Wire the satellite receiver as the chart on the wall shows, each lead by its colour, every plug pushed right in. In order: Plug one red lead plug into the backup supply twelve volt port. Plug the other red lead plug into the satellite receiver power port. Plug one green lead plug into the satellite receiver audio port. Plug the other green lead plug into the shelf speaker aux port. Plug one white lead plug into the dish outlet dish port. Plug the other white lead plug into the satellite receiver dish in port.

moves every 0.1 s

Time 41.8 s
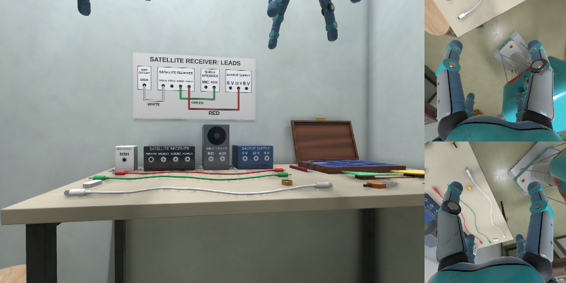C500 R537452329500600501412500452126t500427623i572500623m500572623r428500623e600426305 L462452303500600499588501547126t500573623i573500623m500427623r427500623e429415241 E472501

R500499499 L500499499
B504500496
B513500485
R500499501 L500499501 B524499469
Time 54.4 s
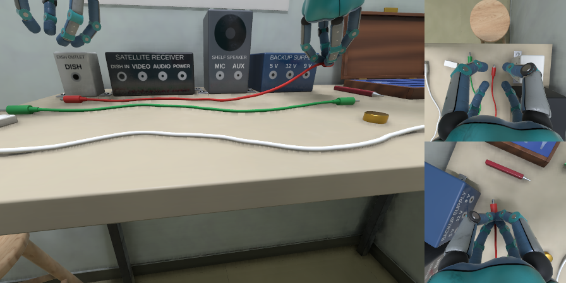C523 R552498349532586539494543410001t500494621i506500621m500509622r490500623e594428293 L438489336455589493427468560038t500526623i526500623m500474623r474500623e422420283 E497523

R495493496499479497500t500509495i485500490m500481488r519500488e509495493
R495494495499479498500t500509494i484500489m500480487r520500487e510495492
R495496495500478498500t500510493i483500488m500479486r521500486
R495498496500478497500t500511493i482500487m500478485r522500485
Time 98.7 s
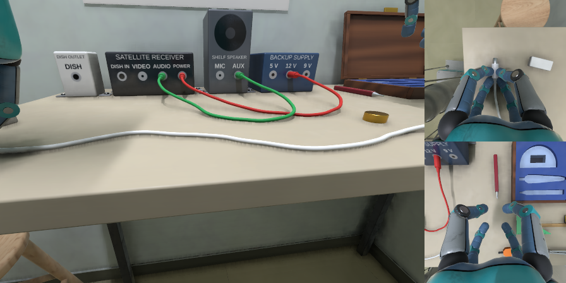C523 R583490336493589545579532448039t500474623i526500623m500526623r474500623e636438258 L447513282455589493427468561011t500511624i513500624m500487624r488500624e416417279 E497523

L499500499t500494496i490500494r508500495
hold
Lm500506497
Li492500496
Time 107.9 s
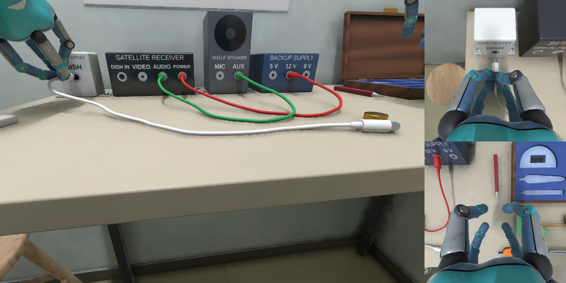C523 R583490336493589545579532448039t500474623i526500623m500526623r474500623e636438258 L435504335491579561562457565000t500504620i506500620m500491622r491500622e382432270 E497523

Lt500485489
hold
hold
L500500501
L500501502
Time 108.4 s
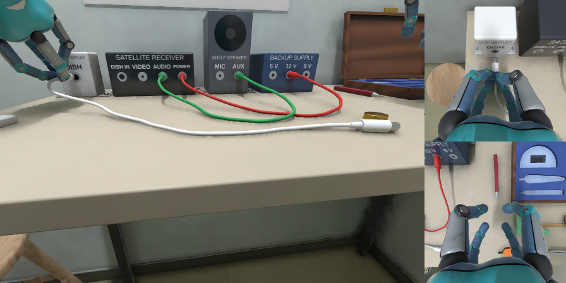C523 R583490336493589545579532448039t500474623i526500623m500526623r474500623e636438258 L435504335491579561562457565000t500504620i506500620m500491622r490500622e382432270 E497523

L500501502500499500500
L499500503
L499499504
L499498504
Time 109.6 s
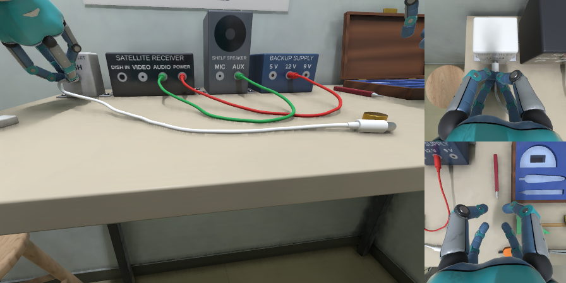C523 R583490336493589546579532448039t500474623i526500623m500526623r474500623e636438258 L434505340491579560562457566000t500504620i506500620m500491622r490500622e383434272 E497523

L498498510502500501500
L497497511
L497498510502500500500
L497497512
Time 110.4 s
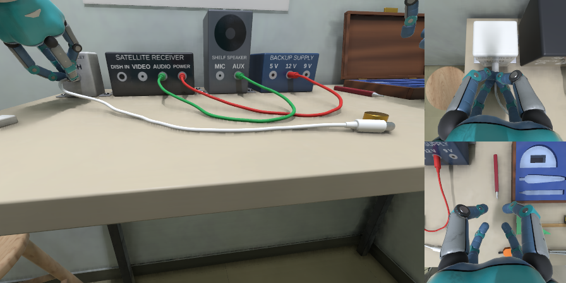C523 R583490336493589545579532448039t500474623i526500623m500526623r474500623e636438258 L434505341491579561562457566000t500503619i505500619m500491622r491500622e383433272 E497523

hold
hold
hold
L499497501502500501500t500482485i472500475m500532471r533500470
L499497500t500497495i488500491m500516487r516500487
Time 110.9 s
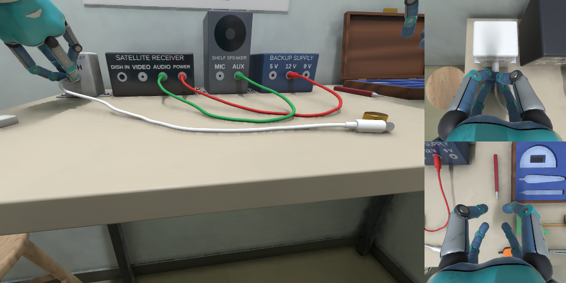C523 R583490336493589545579532448039t500474623i526500623m500526623r474500623e636438258 L434505341490578561562457565000t500503619i505500619m500491622r491500622e383433272 E497523

L499498500t500515502i511500502m500493499r493500499
L499497499t500521503i520500503m500484501r484500501
L501491496t500519504i519500504m500481502r482500502
L504484492m500485503r484500503
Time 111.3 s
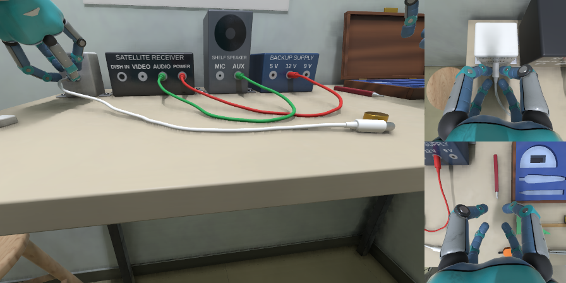C523 R583490336493589545579532448039t500474623i526500623m500526623r474500623e636438258 L434503340490578562562456565028t500521622i519500622m500480622r480500622e383433271 E497523

L512476487500502500500m500494501r493500501
L521472483499506500500r499500500
L534471479498514500500m500501500e507483493
L545474476498521500500e510483495
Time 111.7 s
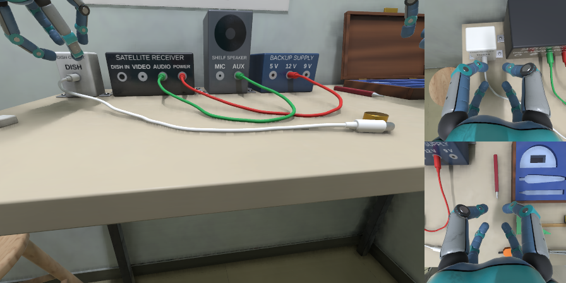C523 R583490336493589545579532448039t500474623i526500623m500526623r474500623e636438258 L443493334497579561569457559039t500525623i525500623m500474623r473500623e384427268 E497523

L551480476498525501500e513487501
L553486477497527501500e516490506
L554490478497527501500e519492510
L554494479497527501500e522495513
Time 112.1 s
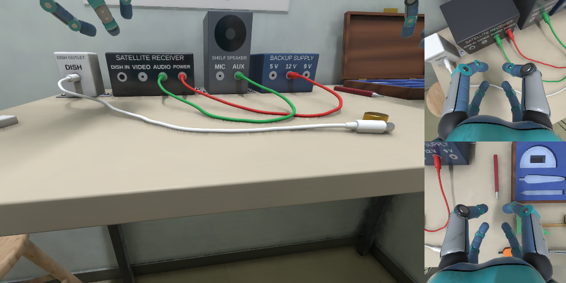C523 R583490336493589545579532448039t500474623i526500623m500526623r474500623e636438258 L467486324519581555587460529038t500526623i525500623m500474623r474500623e392422270 E497523

L554498480497527502500e525498516
L553499481498527502500e527500518
L553501481498527502500e529503520
L553504482498527502500e532507521
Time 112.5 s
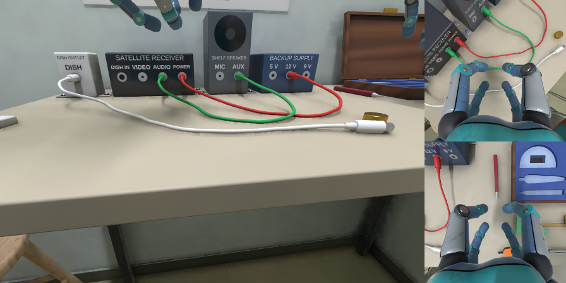C523 R583490336493589546579532448039t500474623i526500623m500526623r474500623e636438258 L491487316536584541593464494038t500526623i525500623m500474623r474500623e404422278 E497523

L552507482498526502500e534510521
L551508483498526502500e536513521
L550510483498527502500
L549514484499527503500
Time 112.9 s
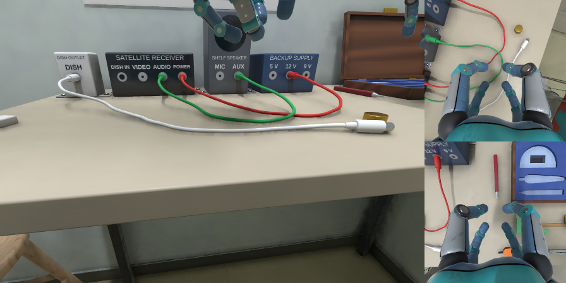C523 R583490336493589546579532448039t500474623i526500623m500526623r474500623e636438258 L514491308545587521584466458038t500526623i525500623m500474623r474500623e420427288 E497523

L547518485500527503500
L545521485500526503500
L538525487500524503500
L529527491500520502500
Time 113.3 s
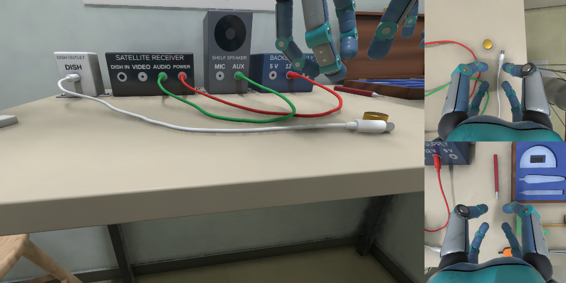C523 R583490336493589545579532448039t500474623i526500623m500526623r474500623e636438258 L533501302545589502564469429038t500526623i525500623m500474623r474500623e438440295 E497523

L517524495500512501500
L508517497
L502509499
hold
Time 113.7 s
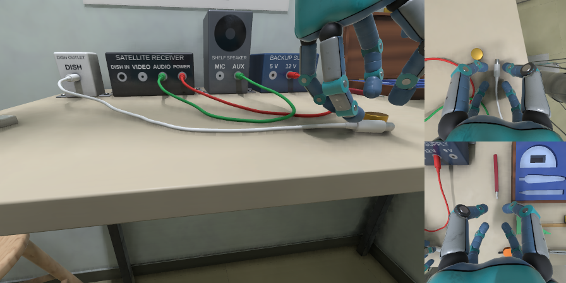C523 R583490336493589545579532448039t500474623i526500623m500526623r474500623e636438258 L538509300544590497556470423038t500526623i525500623m500474623r474500623e444447297 E497523

hold
L500498499
Lt500496500i496500500m500504500r504500500
L500499498500501499500t500495500i495500500m500505500r505500500
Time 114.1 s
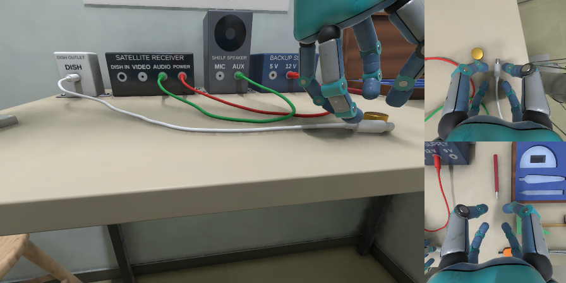C523 R583490336493589545579532448039t500474623i526500623m500526623r474500623e636438258 L538509300544590497556470423035t500524623i524500623m500476623r475500623e443447297 E497523

L500500496499502499500i495500500
L500502497499502499500t500496500i496500500m500505500r505500500
L500503498t500496499i494500498m500506498r505500498
L500503499500501500500t500488495i482500492m500518492r517500492
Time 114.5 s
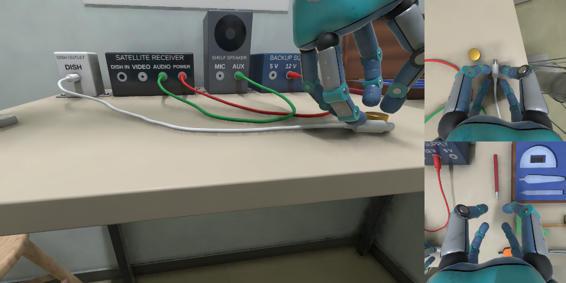C523 R583490336493589545579532448039t500474623i526500623m500526623r474500623e636438258 L538510299546589495554468422023t500518623i518500623m500482622r481500622e443449297 E497523

L500503499t500497499i495500498m500504498r504500498
L500503499t500493497i489500495m500511495r511500495
L500503499t500506503i509500504m500492504r493500504
L500503499m500492504
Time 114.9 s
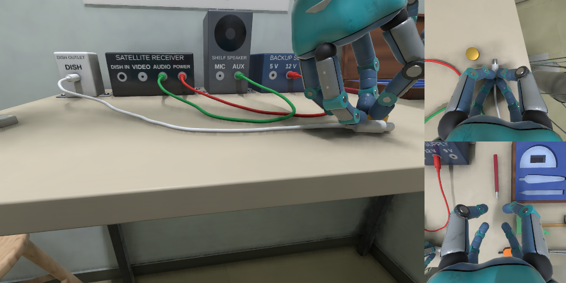C523 R583490336493589545579532448039t500474623i526500623m500526623r474500623e636438258 L538512299545589495553468422013t500514621i511500620m500488620r488500620e443450298 E497523

L500504499
L500504499r496500502
L500503500
L500499499r498500501
hold
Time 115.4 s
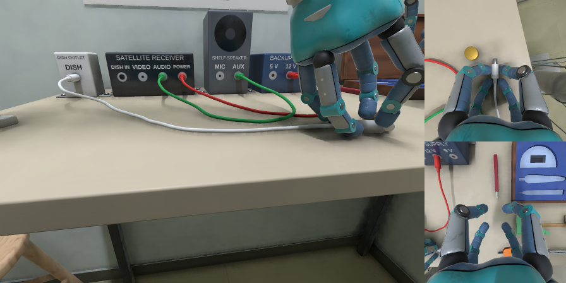C523 R583491336493589545579532448039t500474623i526500623m500526623r474500623e636438258 L538513299545589495554468422023t500519623i518500623m500483622r483500622e443450298 E497523

Lm500497501
Lr497500501
Lm500497502r497500502
L500499500m500496502r496500502
Lt500495500i496500500m500503501r502500501
L500500500m500504500r504500500
Lt500495500i495500500m500505500
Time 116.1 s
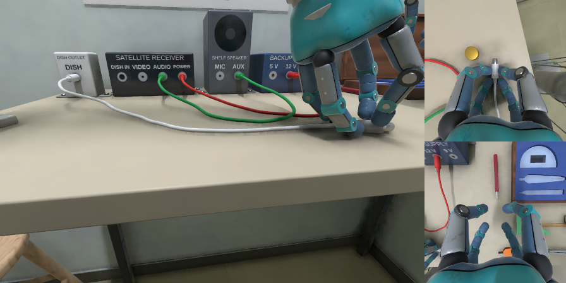C523 R583490336493589545579532448039t500474623i526500623m500526623r474500623e636438258 L538513299545589495554468422016t500515623i516500623m500485623r485500623e443450298 E497523

L500501499t500495500i495500500m500505500r505500500
Lt500495500i495500500m500504500r504500500
Lt500495500i495500500m500499500r499500500
Lt500500499i497500500r498500500
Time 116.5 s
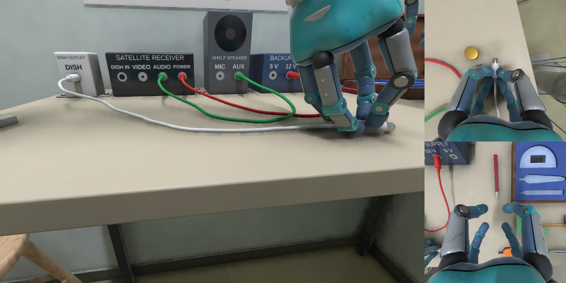C523 R583490336493589545579532448039t500474623i526500623m500526623r474500623e636438258 L538514299546589495553468422011t500511624i512500624m500487623r487500623e443450298 E497523

Lt500494496i490500495m500510495r509500495
hold
Li491500495m500510496
Lm500507497r507500497
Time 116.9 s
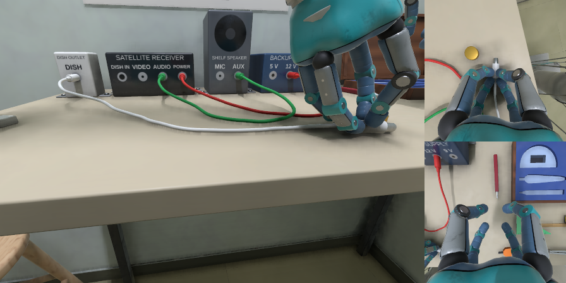C523 R583490336493589545579532448039t500474623i526500623m500526623r474500623e636438258 L538514299546589495553468422008t500511623i512500623m500489622r489500622e443450298 E497523

hold
Lt500495498
hold
hold
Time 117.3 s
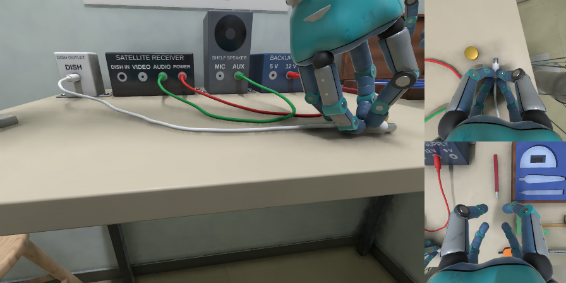C523 R583490336493589545579532448039t500474623i526500623m500526623r474500623e636438258 L538514299546589495553468422008t500510623i511500623m500489623r489500622e443450298 E497523

L500494500
L499486500
L495475501500497500500m500507497r507500497
L489467503500493500500t500496498i495500497m500508496r508500496
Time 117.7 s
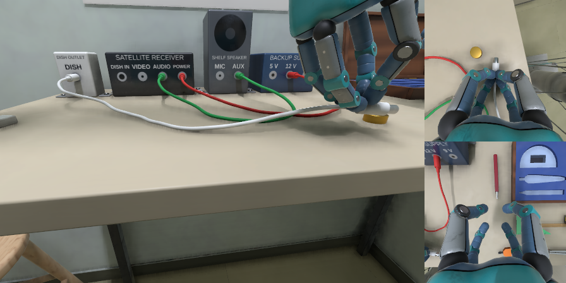C523 R583490336493589545579532448039t500474623i526500623m500526623r474500623e636438258 L536506300546589496556468424004t500507622i507500621m500490622r490500622e441448297 E497523

L481464506500487499500i494500496m500510495r509500495
L473464510500480498500t500495497i492500495m500511494r511500494
L467470512500477498500t500494497i491500495m500512493r512500494
L465477512500476499500t500494496i491500494m500513492r513500492
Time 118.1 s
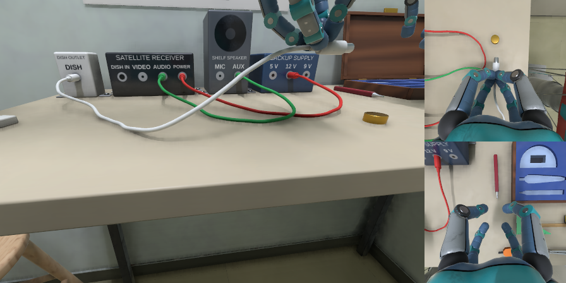C523 R583490336493589545579532448039t500474623i526500623m500526623r474500623e636438258 L524493305547588510575466443003t500506621i506500620m500491622r490500622e430436293 E497523

L464482513500475499500t500493496i489500494m500514492r514500492e470474484
L463485513500475499500i488500493m500515491r515500491e472476483
L462489513500476499500t500491495i487500492m500517490r517500490e474480483
L463492514500476499500t500491494i486500491m500518488r518500489
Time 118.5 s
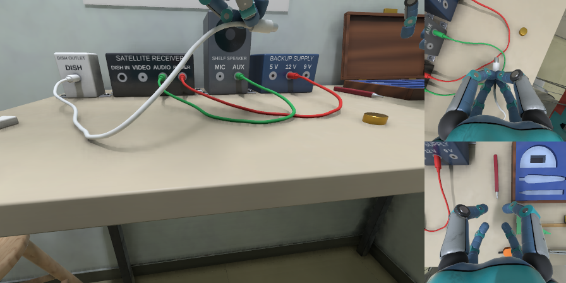C523 R583491336493589545579532448039t500474623i526500623m500526623r474500623e636438258 L508488311541587527590465475002t500506621i506500620m500491622r490500622e417426286 E497523

L463494515501476499500t500490494i485500490m500519488r519500488
L463496515501475499500t500489493i484500489m500520486r520500487
L462498514501475499500i483500488m500521485r522500485
L462500514501476499500t500488492i482500487m500522484
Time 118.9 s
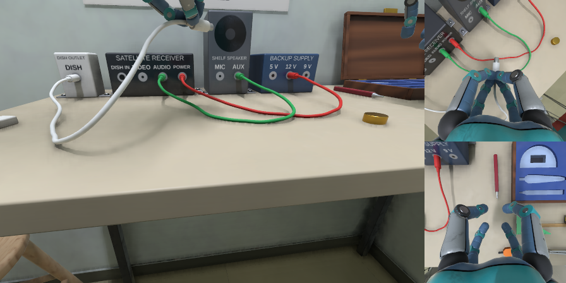C523 R583491336493589545579532448039t500474623i526500623m500526623r474500623e636438258 L493487318532586541593463505001t500506621i506500620m500491622r490500622e408421280 E497523

L462503515501476500500t500487491i481500486m500523483r524500483e487494489
L463505516501475500500i480500485m500524482r525500482
L464506516502475500500t500486490i479500484m500525481r526500481
L463509516502475500500t500485489i478500483m500526480r527500480
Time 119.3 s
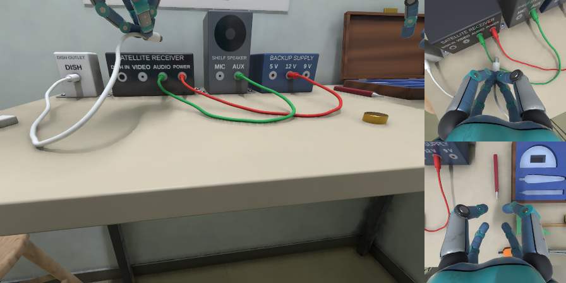C523 R583491336493589545579532448039t500474623i526500623m500526623r474500623e636438258 L474490326513584552583462541001t500505620i506500620m500491622r490500622e403420276 E497523

L464513516501476500500t500484489m500527479r527500479
L466517517501476500500i476500482m500528478r528500478
L471521517502479500500t500484489e502507507
L476523515501483500500
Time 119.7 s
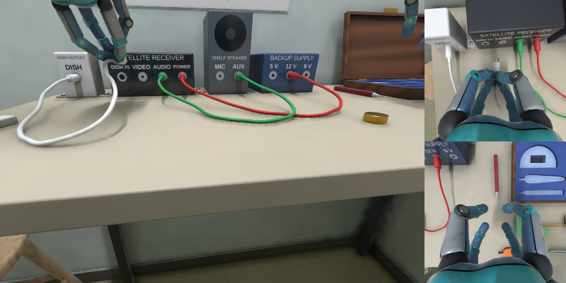C523 R583491336493589545579532448039t500474623i526500623m500526623r474500623e636438258 L459498333495583555565461565000t500505620i505500620m500491622r490500622e401423278 E497523

L485520511501490500500i476500481
L493516507t500484488
L498508503
hold
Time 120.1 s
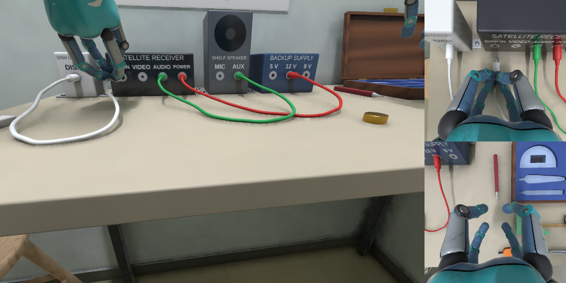C523 R583491336493589545579532448039t500474623i526500623m500526623r474500623e636438258 L456504336492583555561460569000t500505620i505500620m500491622r490500622e401427281 E497523

hold
hold
L500498500500499500500
L500499502501498500500
L500499504502497501500
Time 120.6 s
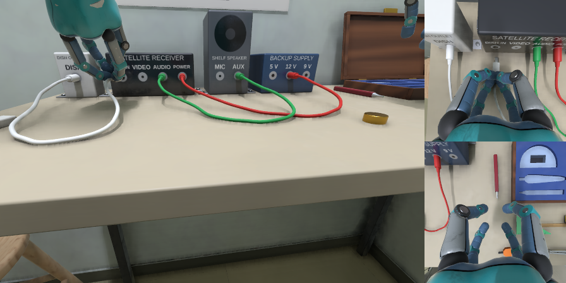C523 R583491336493589545579532448039t500474623i526500623m500526623r474500623e636438258 L456504337490582556559460570000t500505620i505500620m500491622r490500622e402427281 E497523

L499500504501497501500
L499499504501497500500
L499499504
L499499505501499500500
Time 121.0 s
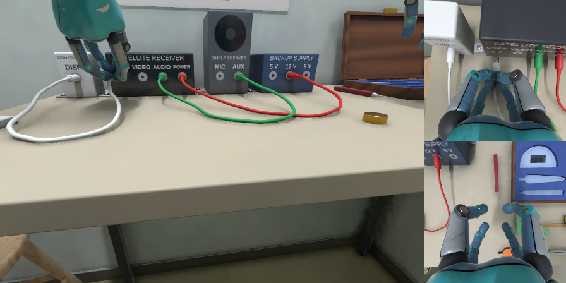C523 R583491336493589545579532448039t500474623i526500623m500526623r474500623e636438258 L456505339488582556557459571000t500505620i505500620m500491622r490500622e403427282 E497523

L499499505
L499499505
L500498504
L500498504
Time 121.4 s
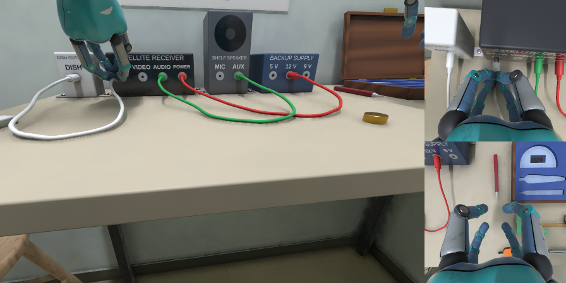C523 R583491336493589545579532448039t500474623i526500623m500526623r474500623e636438258 L455505341488581557557459571000t500505620i505500620m500491622r490500622e403428283 E497523

L499498505
L499498505t500483487i475500479m500530475r530500476
L499498506501500500500t500481485i472500475m500533471r533500472
L499498507t500478482i469500471m500535467r535500467
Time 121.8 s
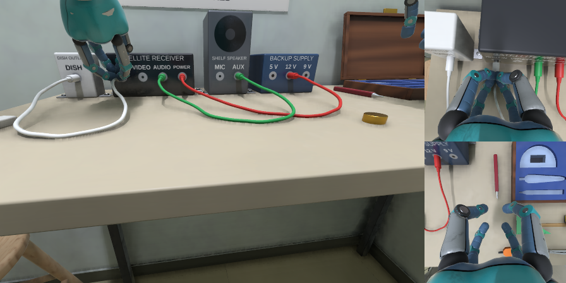C523 R583491336493589545579532448039t500474623i526500623m500526623r474500623e636438258 L455505343488582556557459571000t500504620i505500620m500491622r490500622e403429283 E497523

L498498508502499500500t500477480i468500468m500536464r537500464
L498498509
L497498510t500478481e503500501
L497498510502500501500i468500469e503500501
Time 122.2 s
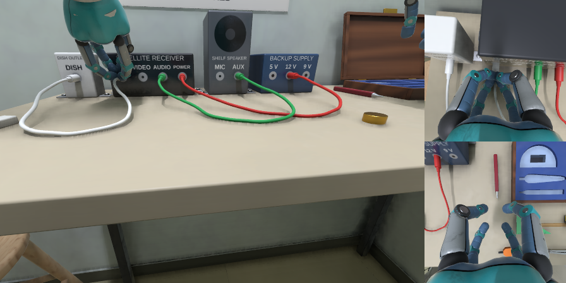C523 R583491336493589545579532448039t500474623i526500623m500526623r474500623e636438258 L455505344487581557557459572000t500504620i505500620m500491622r491500622e404429284 E497523

L497498511e502500501
L497498513
L499499501501500500500
hold
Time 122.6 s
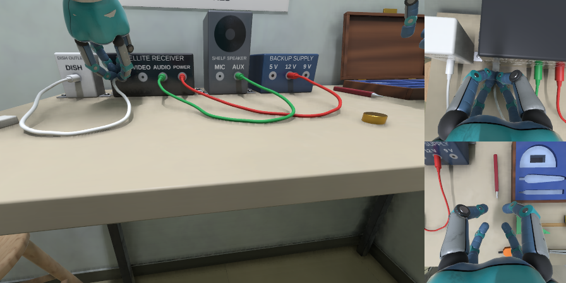C523 R583490336493589545579532448039t500474623i526500623m500526623r474500623e636438258 L455505344487581557557459571000t500504620i505500620m500491622r491500622e404428283 E497523

hold
L499498501
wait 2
L499498500501499500500t500480483i470500472m500535467r535500467
Lt500492493i484500487m500521483r521500483
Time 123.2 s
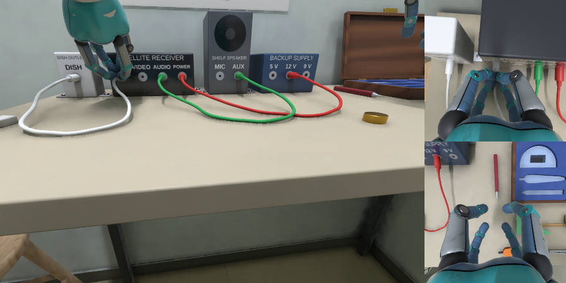C523 R583490336493589545579532448039t500474623i526500623m500526623r474500623e636438258 L455505344487581557557459571000t500504620i505500620m500491622r491500622e404428283 E497523

L499498499t500512501i507500500m500497497r497500497
L499497498t500521504i520500504m500484501r484500501
L500492497t500520504i520500504m500481502r482500502
L501486494m500482503r482500503
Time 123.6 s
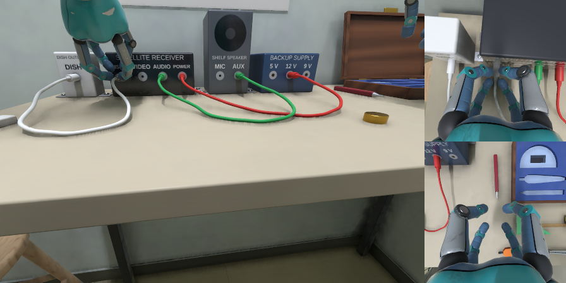C523 R583490336493589545579532448039t500474623i526500623m500526623r474500623e636438258 L455503344487581558557458571026t500521623i518500622m500481622r481500622e404427283 E497523

L501479490m500492501r492500501
L502472485m500498500r499500500
L504465475m500501500
L505464467
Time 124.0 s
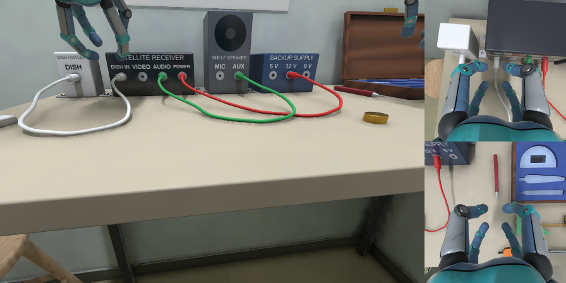C523 R583491336493589545579532448039t500474623i526500623m500526623r474500623e636438258 L456492337487581558557458571040t500526623i526500623m500473623r473500623e402422277 E497523

L505470464e496480479
L505479466
L504487474
L502493484500500500500
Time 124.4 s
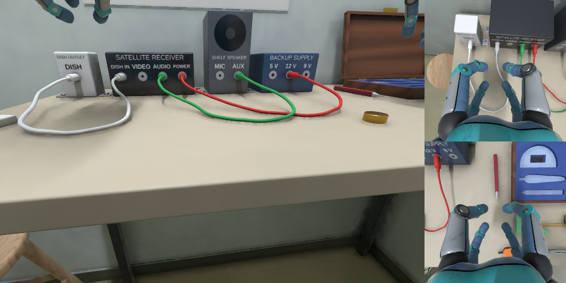C523 R583490336493589545579532448039t500474623i526500623m500526623r474500623e636438258 L458483323487580558557458571039t500526623i526500623m500474623r474500623e400415270 E497523

L501497492
hold
L500498499
hold
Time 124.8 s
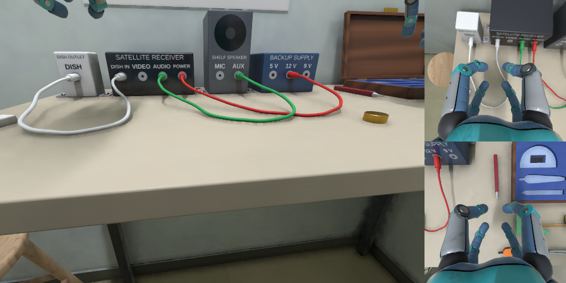C523 R583490336493589545579532448039t500474623i526500623m500526623r474500623e636438258 L458482321487580558557458571039t500526623i526500623m500474623r474500623e400414269 E497523

hold
hold
hold
hold
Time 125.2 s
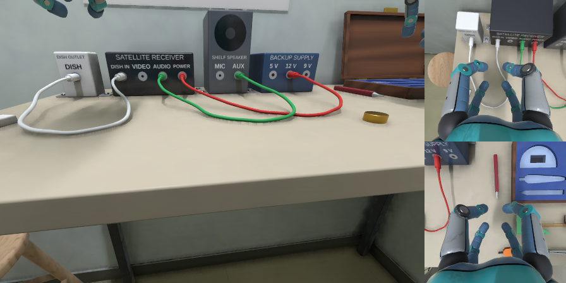C523 R583490336493589545579532448039t500474623i526500623m500526623r474500623e636438258 L458482321487580558557458571039t500526623i526500623m500474623r474500623e400414269 E497523

hold
hold
hold
hold
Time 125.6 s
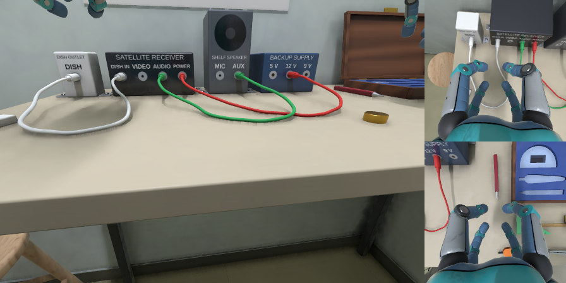C523 R583490336493589545579532448039t500474623i526500623m500526623r474500623e636438258 L458482321487580558557458571039t500526623i526500623m500474623r474500623e400414269 E497523

done
